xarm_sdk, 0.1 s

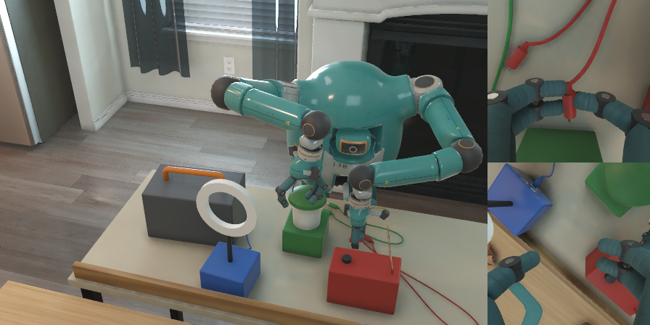R 509 -230 1083, -1 -16 -99, -43 89 -14, 60, tips 0 -39 137, 12 38 139, -12 38 139. L 436 -43 863, 0 2 -100, 95 -32 0, 5, tips 0 13 128, 12 -9 130, -12 -10 130. Base. Camera 1704 -395 2019, -83 2 -56, 4 100 -3
right.set_servo_cartesian([509.0, -230.4, 1082.6, -171.8, -4.6, -154.9])
right.set_gripper_position(405)
right.move_thumb(0.0, -39.3, 137.2)
right.move_index(11.5, 37.9, 138.7)
right.move_middle(-11.5, 37.8, 138.6)
left.set_servo_cartesian([436.2, -43.0, 863.1, -179.8, -1.1, 71.2])
left.set_gripper_position(36)
left.move_thumb(0.0, 12.6, 127.7)
left.move_index(11.5, -9.4, 130.1)
left.move_middle(-11.5, -10.5, 130.5)
base.move(0.0, 0.0, 0.0)

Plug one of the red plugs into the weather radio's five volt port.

right.set_servo_cartesian([548.9, -185.7, 1062.5, -178.2, -0.6, -139.1])
right.set_gripper_position(406)
right.move_thumb(0.0, -39.5, 137.2)
right.move_index(11.5, 38.0, 138.3)
right.move_middle(-11.5, 37.7, 138.7)
left.set_servo_cartesian([445.2, -45.6, 865.1, -180.8, -0.5, 90.2])
left.set_gripper_position(0)
left.move_thumb(0.0, -3.6, 117.3)
left.move_index(11.5, 5.7, 120.7)
left.move_middle(-11.5, 5.2, 121.2)
base.move(0.0, -0.2, 0.0)
